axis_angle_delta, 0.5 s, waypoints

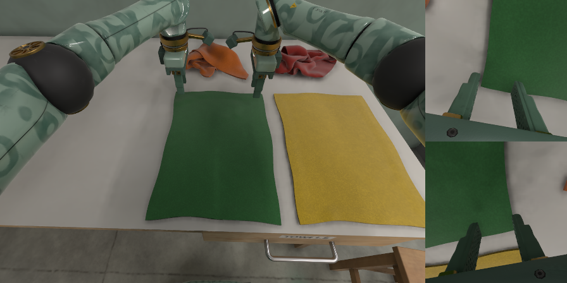R 672 -132 845, -1 0 -100, 100 -2 -1, 40. L 685 93 848, 0 0 -100, -100 2 0, 41. Base. Head 0 54. Camera 200 0 1227, 58 0 -81, 0 -100 0

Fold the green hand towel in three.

right position: 0.0 0.1 -2.6
left position: 0.1 -0.1 -3.0; rotation: 0.29 -0.84 0.45 0.1
base: 0.0 0.0 0.0
head: 0.0 0.1
